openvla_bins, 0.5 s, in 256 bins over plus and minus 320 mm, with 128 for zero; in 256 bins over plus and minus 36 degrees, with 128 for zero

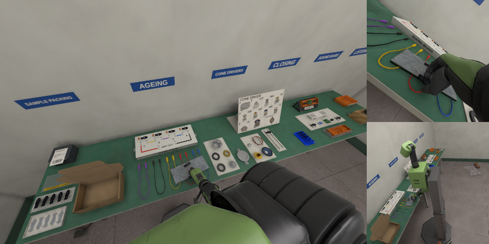R 61 354 791, -10 46 88, -41 -83 38, 26, tips 15 27 125, 23 67 125, 6 67 125, -10 40 66. Base. Camera 857, 0 -64 -77

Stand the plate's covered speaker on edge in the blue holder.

129 126 129 146 119 136 67 128 128 128 128 128 128 128 128 128 128 128 128 128 128 128
